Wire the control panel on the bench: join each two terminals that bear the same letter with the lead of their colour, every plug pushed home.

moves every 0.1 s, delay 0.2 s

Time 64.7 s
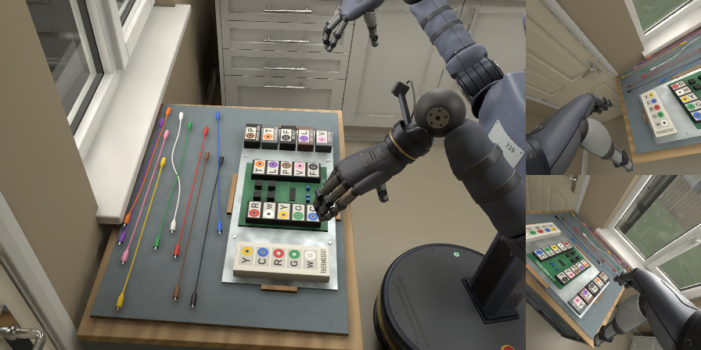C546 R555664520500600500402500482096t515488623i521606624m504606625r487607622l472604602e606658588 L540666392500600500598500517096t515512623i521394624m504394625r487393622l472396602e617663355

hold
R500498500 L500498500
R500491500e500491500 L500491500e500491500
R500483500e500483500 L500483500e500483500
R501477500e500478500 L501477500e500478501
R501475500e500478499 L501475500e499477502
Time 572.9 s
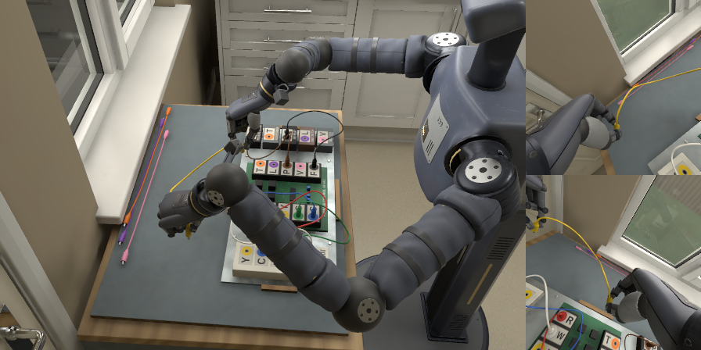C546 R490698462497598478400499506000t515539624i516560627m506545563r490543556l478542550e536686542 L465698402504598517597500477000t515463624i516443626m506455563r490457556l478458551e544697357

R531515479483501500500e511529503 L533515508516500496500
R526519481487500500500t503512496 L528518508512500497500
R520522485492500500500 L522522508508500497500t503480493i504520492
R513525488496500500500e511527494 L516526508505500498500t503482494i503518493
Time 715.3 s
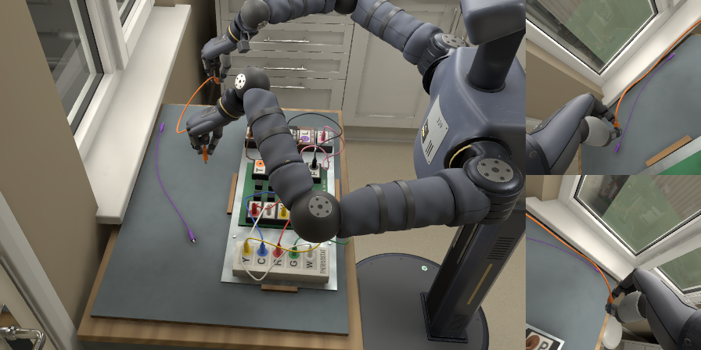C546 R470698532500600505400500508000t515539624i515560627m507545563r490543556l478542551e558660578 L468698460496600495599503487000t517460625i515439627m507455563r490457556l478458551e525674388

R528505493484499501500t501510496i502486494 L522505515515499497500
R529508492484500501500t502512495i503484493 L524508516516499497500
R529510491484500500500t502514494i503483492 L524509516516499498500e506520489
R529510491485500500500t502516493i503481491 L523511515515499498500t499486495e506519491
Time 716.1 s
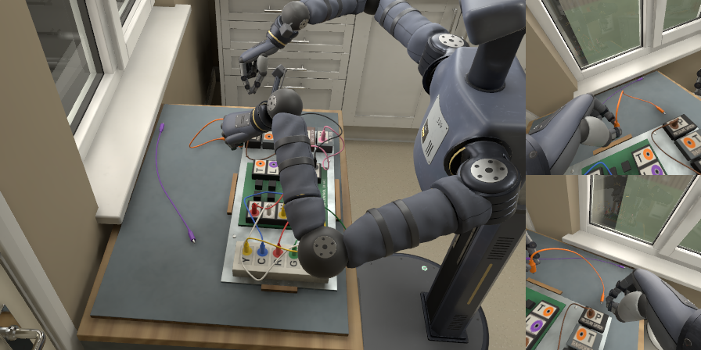C546 R494703524497591460400500508000t515544623i519552625m507545563r490543556l478542551e582670594 L488703475502592540600501492000t516460625i515439627m507455563r490457556l478458551e529690380

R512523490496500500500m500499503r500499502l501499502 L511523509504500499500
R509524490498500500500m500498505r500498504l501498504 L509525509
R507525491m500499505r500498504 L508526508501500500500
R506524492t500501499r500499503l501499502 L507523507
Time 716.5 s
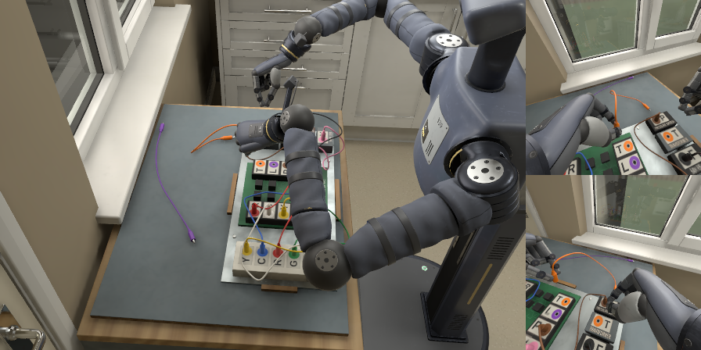C546 R502711520496586450400500507000t515541623i517553626m507545562r490543555l478542550e589673596 L495711481504586550600500492000t516460625i515439627m507455563r490457556l478458551e532699380

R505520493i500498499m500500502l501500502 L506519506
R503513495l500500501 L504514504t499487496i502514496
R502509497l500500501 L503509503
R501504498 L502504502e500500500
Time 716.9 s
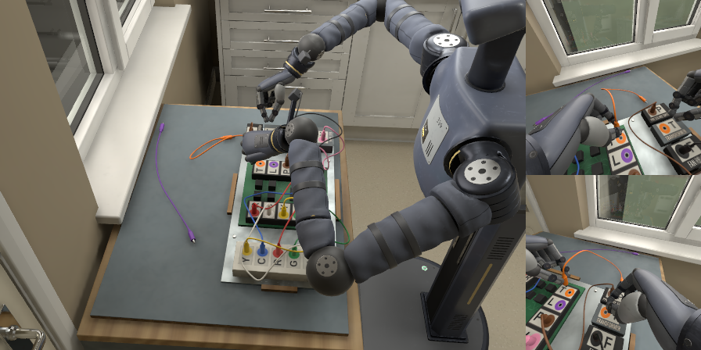C546 R504721516496586449400500507000t515541623i517553625m507544567r490541560l479540554e588676596 L498721484504586551600500492000t516460625i515439627m507455563r490457556l478458551e534705381

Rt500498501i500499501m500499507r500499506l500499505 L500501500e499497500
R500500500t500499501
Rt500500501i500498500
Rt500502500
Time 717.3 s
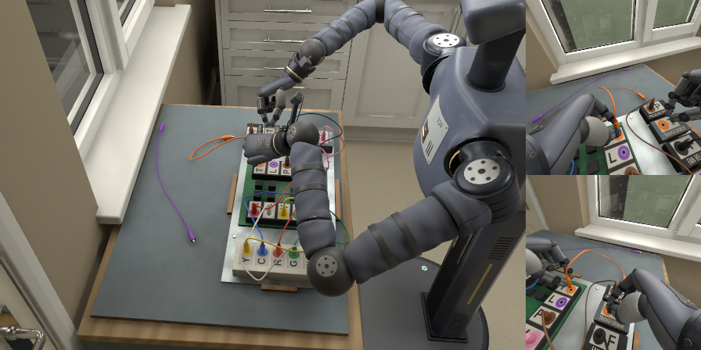C546 R505723515496586449400500507000t515540623i517553626m507544569r490541561l478540556e588677596 L499723485503586551600500492000t514460625i515439627m507455563r490457556l478458551e534706381

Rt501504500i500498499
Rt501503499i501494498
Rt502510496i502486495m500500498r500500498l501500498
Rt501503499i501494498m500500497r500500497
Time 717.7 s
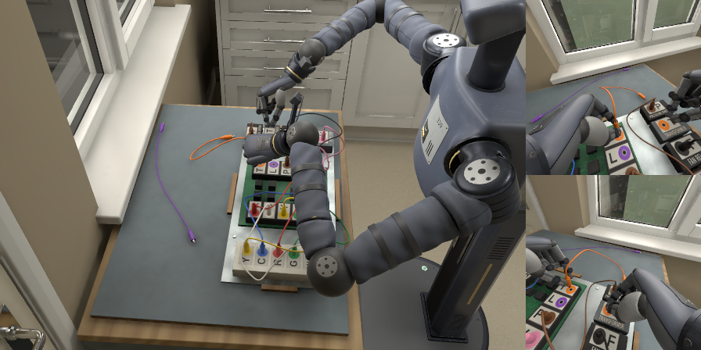C546 R505723515496586449400500507000t515540624i517552626m507543574r490540566l478539559e588677596 L499723485504586551600500492000t514460625i515439627m507455563r490457556l478458551e534706381

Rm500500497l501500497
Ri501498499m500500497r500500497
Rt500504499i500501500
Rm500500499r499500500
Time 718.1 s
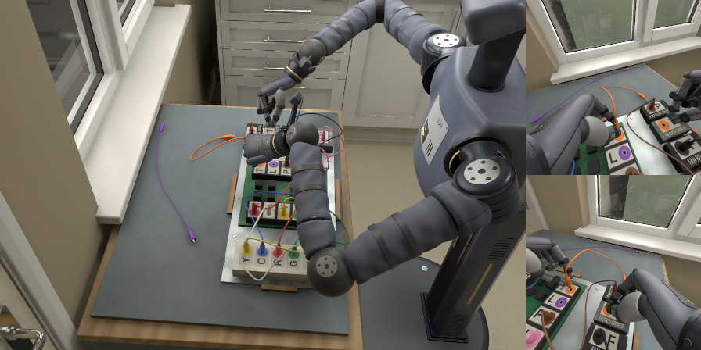C546 R505723515496586449400500507000t515538625i517549625m507543572r490540563l479539557e588677596 L499723485504586551600500492000t514460625i515439627m507455563r490457556l478458551e534706381

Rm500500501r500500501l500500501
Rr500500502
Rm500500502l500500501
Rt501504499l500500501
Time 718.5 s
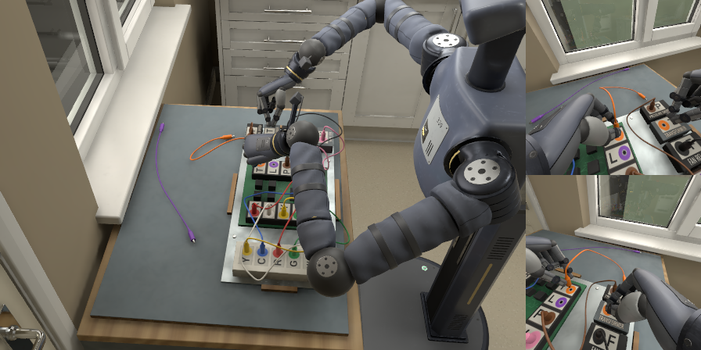C546 R505723515496586449400500507000t514538625i518549625m507543570r490540562l479539556e588677596 L499723485504586551600500492000t514460625i515439627m507455563r490457556l478458551e534706381

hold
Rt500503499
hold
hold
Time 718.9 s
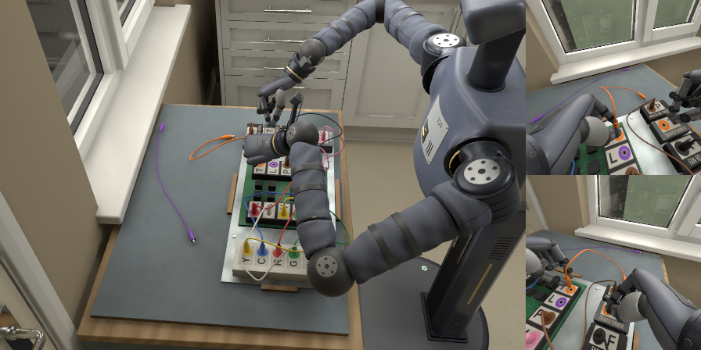C546 R505723515496586449400500507000t514538625i518549625m507543572r490540564l479539558e588677596 L499723485504586551600500492000t514460625i515439627m507455563r490457556l478458551e534706381

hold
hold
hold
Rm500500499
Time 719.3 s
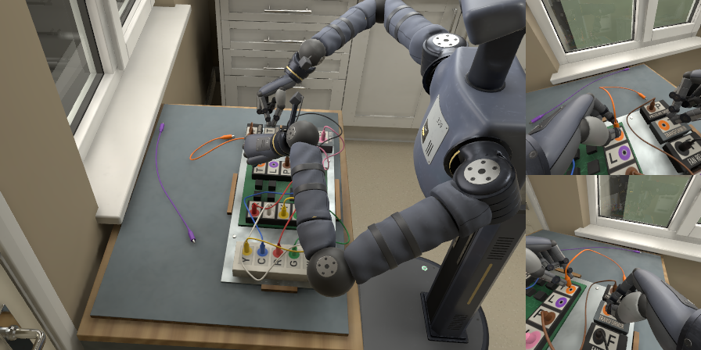C546 R505723515496586449400500507000t514538625i518549625m507543572r490540564l479539558e588677596 L499723485504586551600500492000t514460625i515439627m507455563r490457556l478458551e534706381

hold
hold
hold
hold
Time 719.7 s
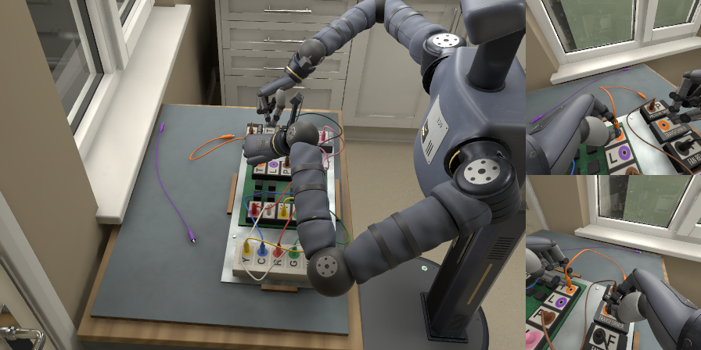C546 R505723515496586449400500507000t514538625i518549625m507543571r490540564l479539558e588677596 L499723485504586551600500492000t514460625i515439627m507455563r490457556l478458551e534706381

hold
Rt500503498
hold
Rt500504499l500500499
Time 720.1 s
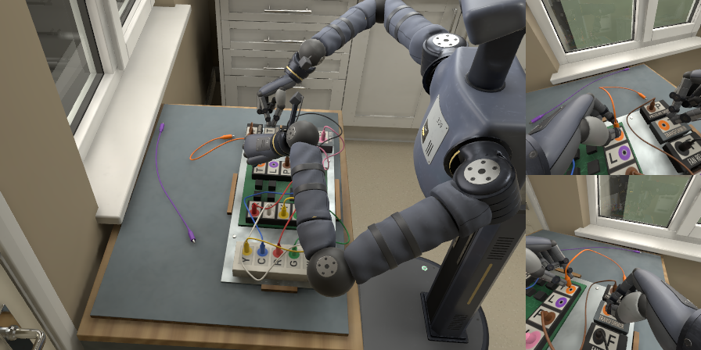C546 R505723515496586449400500507000t514538625i518549625m507543571r490540564l479539558e588677596 L499723485504586551600500492000t514460625i515439627m507455563r490457556l478458551e534706381

R500499500t501505499i501500500r500500499 L500499500
R500496501t501501499i500505501r499500500l501500500 L499496500
R500492503t500494500i499513502m500500502r500500502l500500502 L498491499
R499487505t500490500i499517501m500500503 L497485499
